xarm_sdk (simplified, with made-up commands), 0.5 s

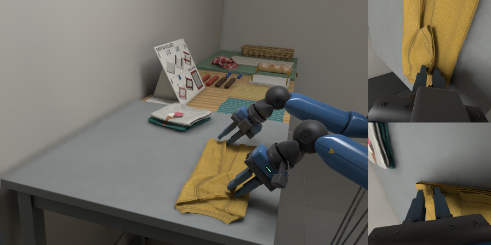R 498 -176 29, 67 1 -75, -75 0 -67, 22. L 404 140 33, 66 0 -75, -75 0 -66, 16. Base. Camera 314 917 480, 27 -90 -34, -95 -31 6
right.set_servo_cartesian([498.3, -175.5, 28.7, -138.2, 0.3, -89.7])
right.set_gripper_position(197)
left.set_servo_cartesian([404.4, 139.6, 32.8, -138.6, 0.1, -89.9])
left.set_gripper_position(146)
base.move(0.0, 0.0, 0.0)

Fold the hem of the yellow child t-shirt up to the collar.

right.set_servo_cartesian([490.9, -176.4, 38.6, -137.7, -0.2, -90.2])
right.set_gripper_position(224)
left.set_servo_cartesian([392.0, 139.6, 42.9, -138.1, 0.1, -89.9])
left.set_gripper_position(223)
base.move(0.0, 0.1, 0.0)
